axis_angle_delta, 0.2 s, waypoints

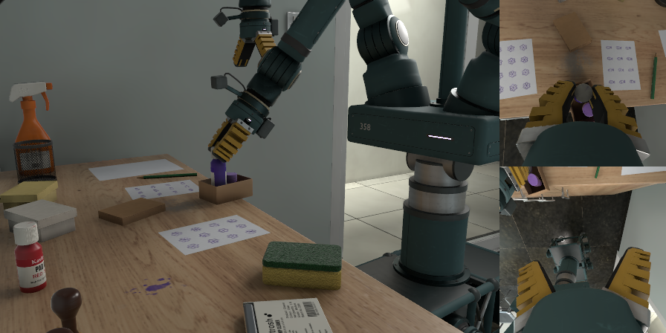R 465 -204 253, 0 0 -100, 0 -100 0, 87. L 644 -72 98, 59 -20 -78, -32 -95 0, 22. Camera 1072 672 268, -54 -81 -23, -83 56 -2

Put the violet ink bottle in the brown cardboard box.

right position: 0.0 0.0 0.0
left position: 0.0 0.0 -1.4; gripper: 1.6
